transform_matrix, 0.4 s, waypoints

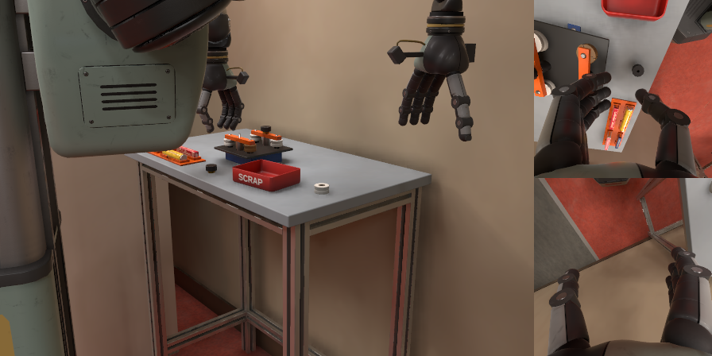R 562 61 184, 0 0 -100, 0 100 0, 126, tips 0 -75 145, 23 74 147, 0 74 147, -23 74 147. L 280 549 114, 1 0 -100, -87 -50 -1, 35, tips 0 27 145, 23 -25 146, 0 -25 146, -23 -25 146. Base. Camera 24 -720 353, 27 92 -28, 96 -29 -1
right matrix: -1.000 0.000 -0.002 0.562 0.000 1.000 -0.002 0.061 0.002 -0.002 -1.000 0.184; gripper: 0.126; thumb: 0.000 -0.075 0.145; index: 0.023 0.074 0.147; middle: 0.000 0.074 0.147; ring: -0.023 0.074 0.147
left matrix: 0.499 -0.866 0.008 0.280 -0.866 -0.499 -0.001 0.549 0.005 -0.006 -1.000 0.114; gripper: 0.035; thumb: 0.000 0.027 0.145; index: 0.023 -0.025 0.146; middle: 0.000 -0.025 0.146; ring: -0.023 -0.025 0.146
base: 0.000 0.000 0.000

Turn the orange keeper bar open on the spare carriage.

right matrix: -1.000 0.000 -0.001 0.562 0.000 1.000 -0.001 0.061 0.001 -0.001 -1.000 0.183
left matrix: 0.363 -0.932 0.004 0.339 -0.932 -0.363 -0.010 0.588 0.011 0.000 -1.000 0.098; gripper: 0.036; thumb: 0.000 0.027 0.144
